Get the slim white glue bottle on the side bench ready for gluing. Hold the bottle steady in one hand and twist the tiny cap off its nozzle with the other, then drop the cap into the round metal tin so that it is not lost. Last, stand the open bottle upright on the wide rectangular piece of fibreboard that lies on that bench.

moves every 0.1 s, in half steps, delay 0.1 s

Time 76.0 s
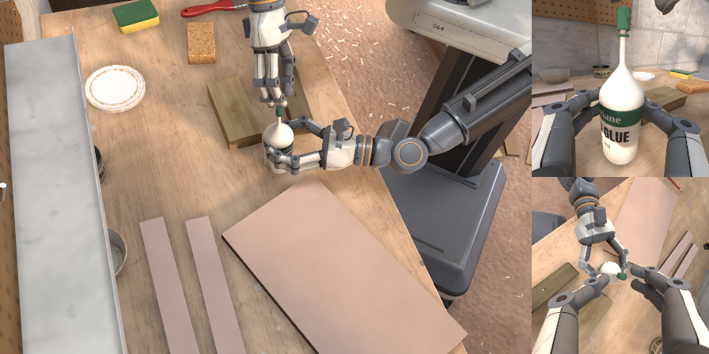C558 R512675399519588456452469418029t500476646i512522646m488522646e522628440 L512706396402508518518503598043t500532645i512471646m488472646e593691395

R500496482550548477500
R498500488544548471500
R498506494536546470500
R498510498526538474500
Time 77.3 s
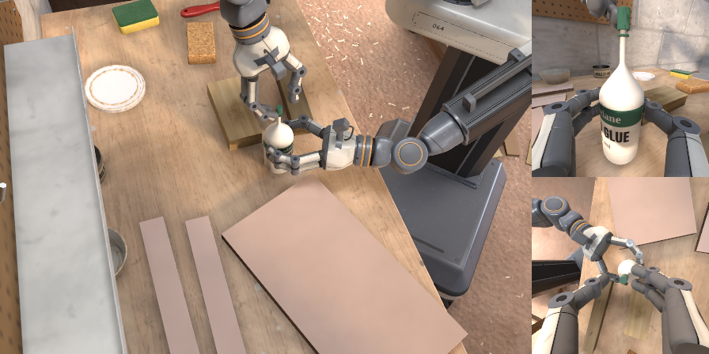C558 R512678396533593483413523456030t500476646i512523646m488523646e513626420 L512706396402508518519503598043t500532645i512471646m488472646e593691395

R510510498512554530500
R510512496516556534500
R508512494518552534500
R506510494520544528500
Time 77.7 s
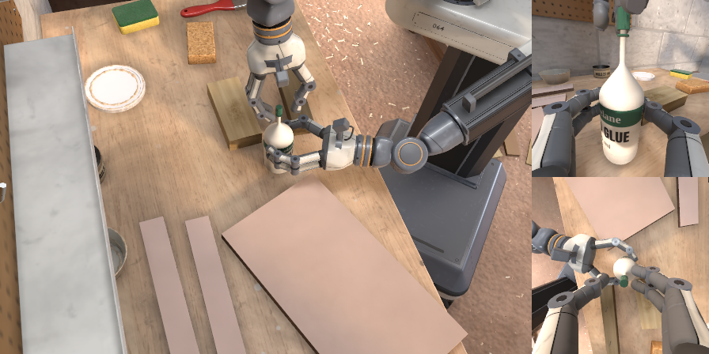C558 R513680395511598483401509488030t500476646i512523646m488523646e525626421 L512706396402508518518503598043t500532645i512471646m488472646e593691395

R504508496516536522500
R504506498510522514500
R502502498506512506500
hold
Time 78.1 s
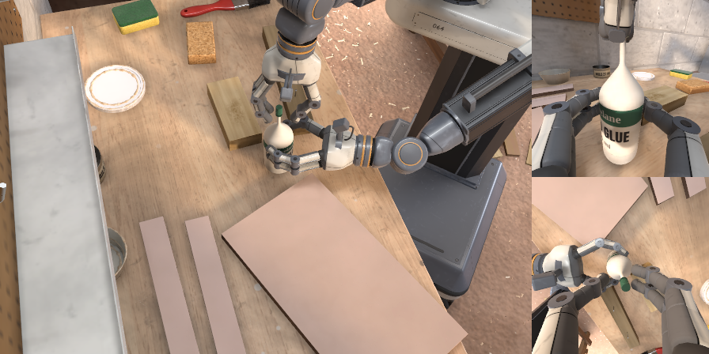C558 R513683394492600494401493514030t500476646i512523646m488523646e536627415 L512706396402508518519503598043t500532645i512471646m488472646e593691395

hold
hold
R504498502t500505500i500496500m500496500
R506496500m500495500
Rt500505500i500495500
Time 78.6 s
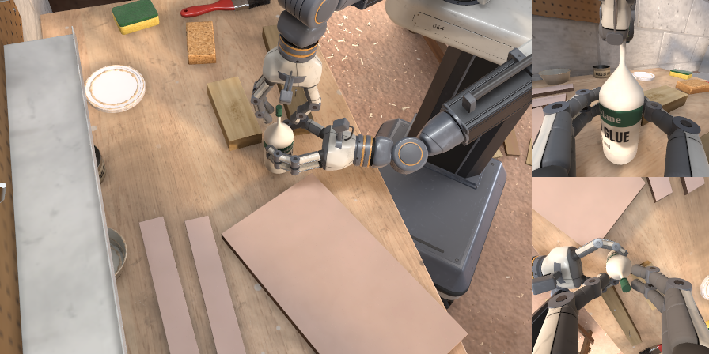C558 R513683394492600496402493516026t500478646i512521646m488521646e536627414 L512706396402508518518503598043t500532645i512471646m488472646e593691395

Rt500505500i500495500m500495500
Rt500505500i500495500m500501500
Rt500505500i500495500m500501500
Rt500505500i500495500
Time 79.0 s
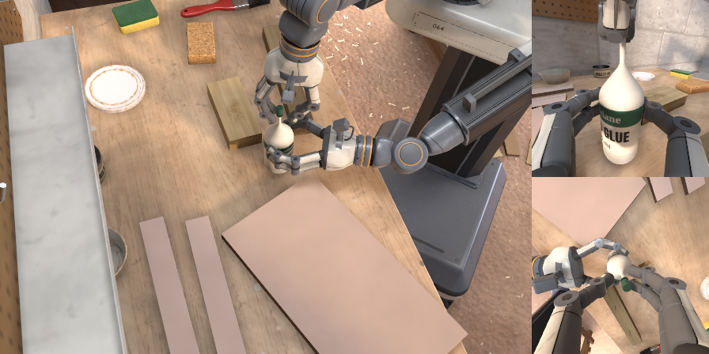C558 R514682394492600496402493516016t500484646i512516646m488519647e536627414 L512706396402508518518503598043t500532645i512471646m488472646e593691395

Rt500505500i500495500
Rt500505500i500495500
Rt500505500i500495500
Rt500505500i500495500
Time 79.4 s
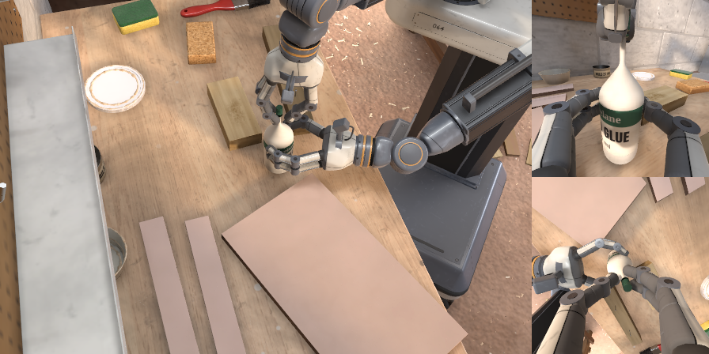C558 R514682394492600495402493516008t500490646i512510647m488520647e536627414 L512706396402508518518503598043t500532645i512471646m488472646e593691395

Ri500495500
Rt500504498i500498499m500496499
Rt500513493i500490495m500487496
R500498502494498498500t500523486i500482491m500478492
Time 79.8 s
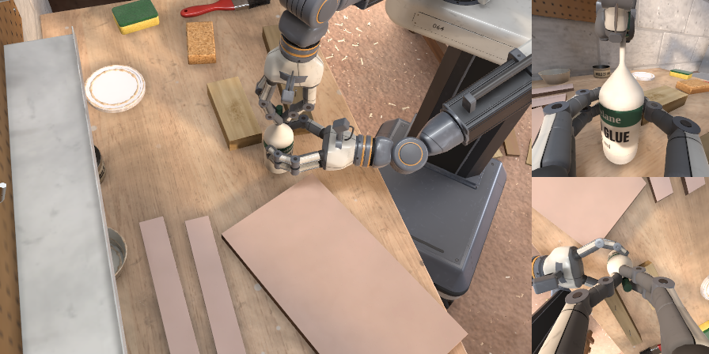C558 R514682394492600495402493516000t500495645i512506646m488519647e536627414 L512706396402508518518503598043t500532645i512471646m488472646e593691395

R496496502486498496500t500529480i500477487m500473488
R492494504478498494500t500527481 Lt500469488m500526491
R490492504472496492500t500524483i500483490m500476489
R490490504470494490500t500525482i500483489
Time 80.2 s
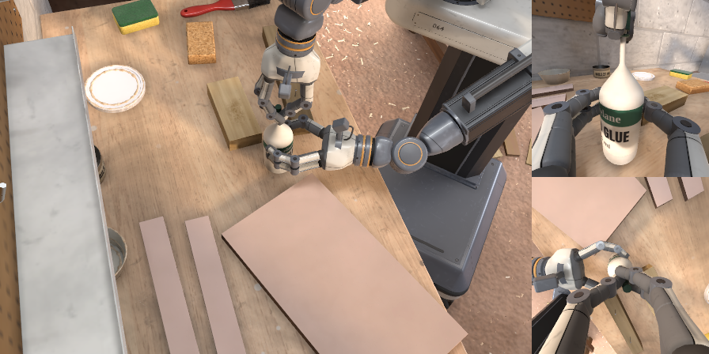C558 R513682394494599487401496515000t500498643i512501644m488517646e535628419 L512706396402508518519503598043t500532645i512471646m488472646e593691395

R492490504472494490500t500526481i500482489m500475488
R494492502478496492500
R496492502486496496500
R500492502494498498500m500475489
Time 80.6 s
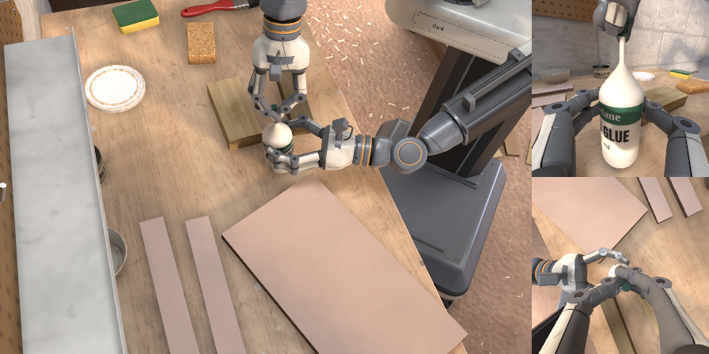C558 R511682394502594467401506511000t500498643i512501644m488516646e530630429 L511706396402509518519502598043t500531645i512471647m488472646e593691395

R502494500
hold
hold
R506494502504500508500
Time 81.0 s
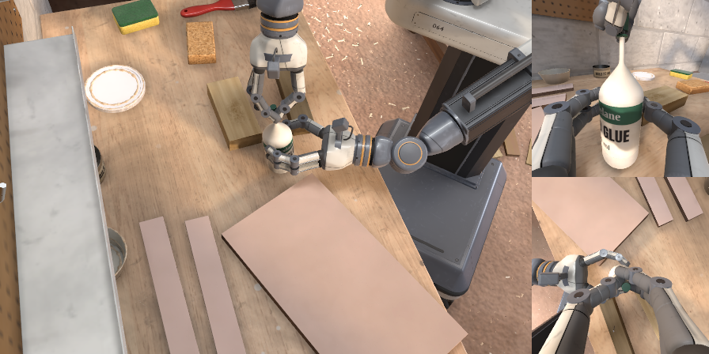C558 R511682394502594465401506510000t500498643i512501644m488516646e530630429 L511706396402509518518502598043t500531645i512471647m488472646e593691395

R510494502508500518500
R518496500514498528500
R520498500518498536500
R524498502518496540500
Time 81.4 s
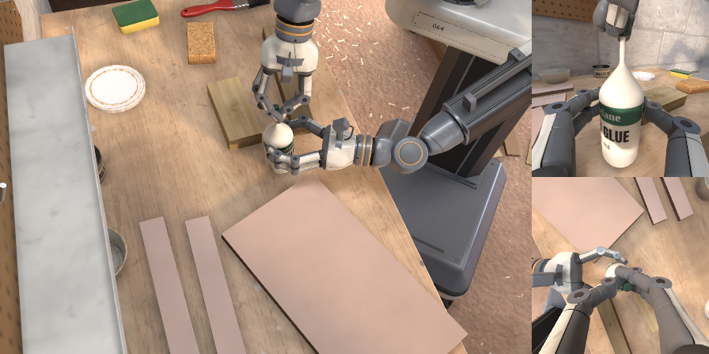C558 R513682394485596475401487509000t500499643i512501644m488517646e541629426 L512706396402509518519503598043t500531645i512471647m488472646e593691396

R524500504519496542500m500474488
R522496506516494540500t500525482
R518496506512494534500
R514496506508496524500
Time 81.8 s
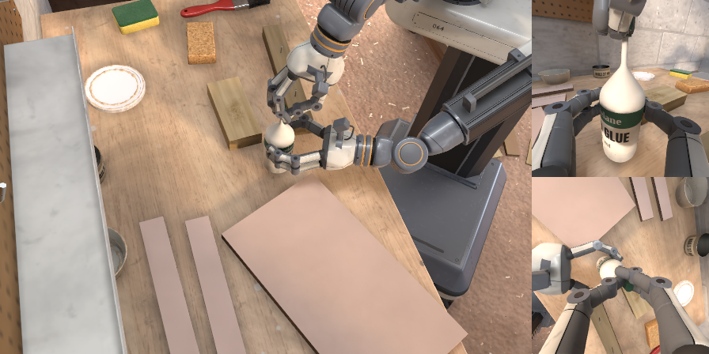C558 R516683395461591484408461502000t500499643i512501644m488517647e556633423 L512706396402508518519503598042t500532645i512473646m488472646e593691396

R510494506504498514500
R508494504502500508500
R506494504502500504500
hold
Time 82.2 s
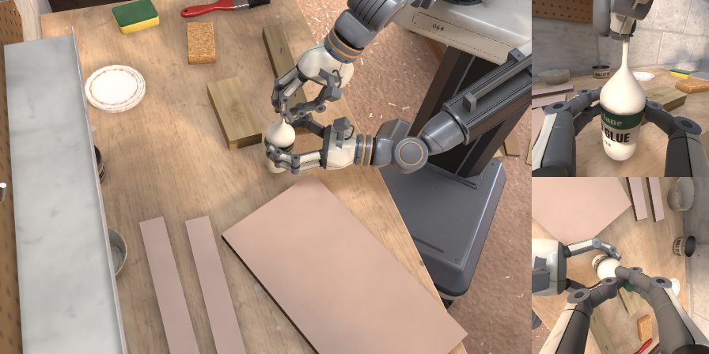C558 R517683395455588486411454501000t500500643i512501644m488517647e560634423 L512706396402508518519504598042t500532645i512473646m488472646e593691396

hold
R502492506498496492500
R502490506496492480500
R500488508492488468500
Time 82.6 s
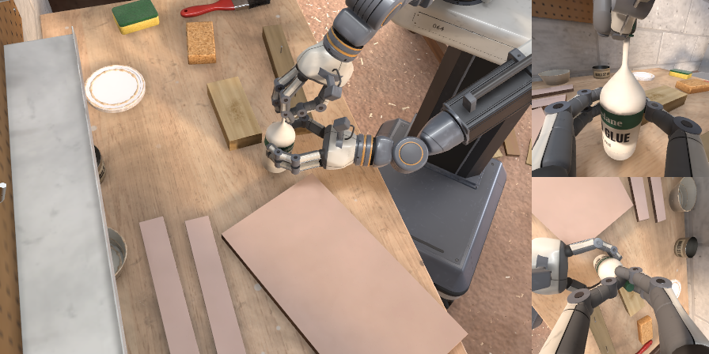C558 R517683395461590483408460499000t500500643i512501644m488517647e557633424 L512706396402508518519504598042t500532645i512473646m488472646e593691396

R502486510489484458500t500524483m500473486
R502486510489480456500
R500486510492478460500
R502490510492478478500t500525482m500473487 Lt500467488i500525491m500524492
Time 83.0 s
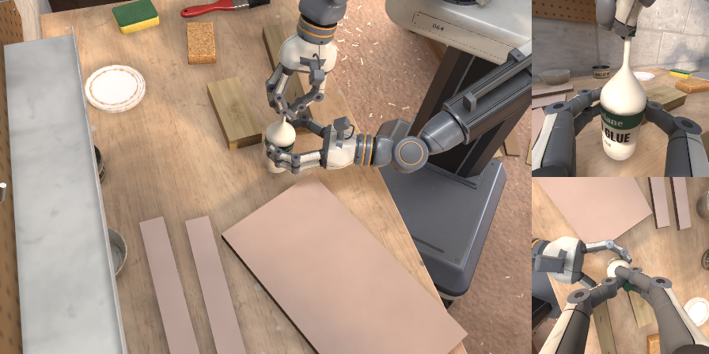C558 R517682396486596474402483490000t500499643i512500644m488517647e546630428 L512706396402508518519504598042t500533645i512474646m488473646e593691396

R502492510488474498500i500482489
R502498512478460518500
R498502514466448530500
R496502512462448528500
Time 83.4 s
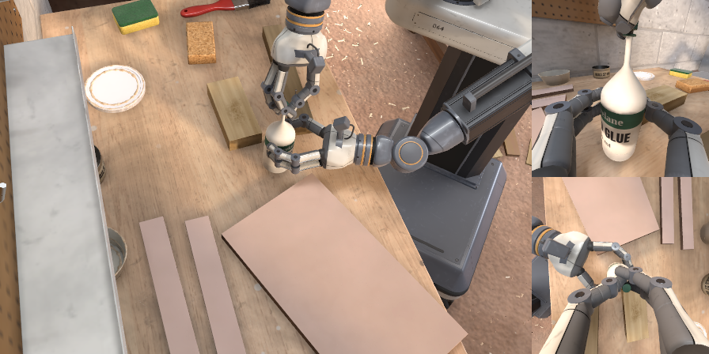C558 R517682397491591460408478469000t500501642i512500644m488516646e541631434 L512706396402508518519504598042t500533645i512474646m488473645e593691396

R496500510474468516500t500522484
Ri500482490
Rm500477489
hold
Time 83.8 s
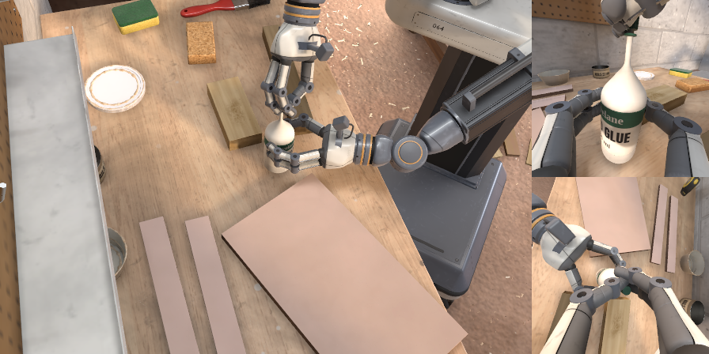C558 R516682397491583446418462456000t500504641i512500643m488513646e543636443 L512706397402508518519505598042t500533645i512474646m488473645e593691396

hold
R506496500506500500500t500517488i500486492m500480491
R508492494512498498500t500500497i500500498m500492496
R502484492518498494500t500479504i500517503m500506500
R494478494522498490500t500474504i500521503m500511501
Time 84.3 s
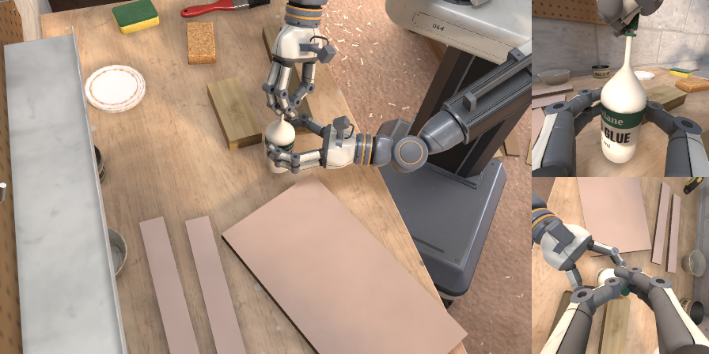C558 R516682396492586450419465453000t500502641i512501643m488512645e541633439 L512706396402509518519504598042t500533645i512474646m488473645e593691396

R492474496528500490500t500475505i500522504m500512501
R494476496532500490500i500514502
R494480498532500488500m500503501
R492486502528502486500
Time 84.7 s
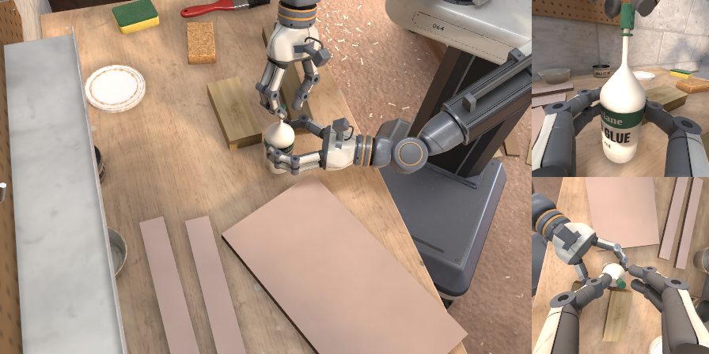C558 R515678395498594466417479448027t500478645i512521646m488523646e536627431 L512706396402509518518503598042t500532645i512473646m488473645e593691396

R494492504526504488500m500499500
R496498504522504490500
R498502504516502494500
R498506502510502498500
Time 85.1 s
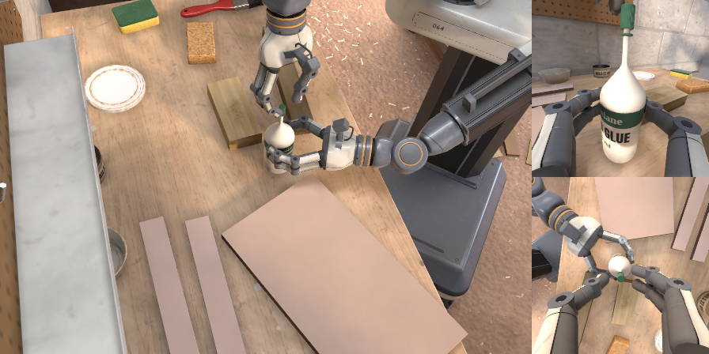C558 R514676396506598484415497448030t500476646i512523647m488524647e529623421 L512706396402509518518502598042t500532645i512473646m488473645e593691395

R500506502
hold
R502498502500500500500
hold
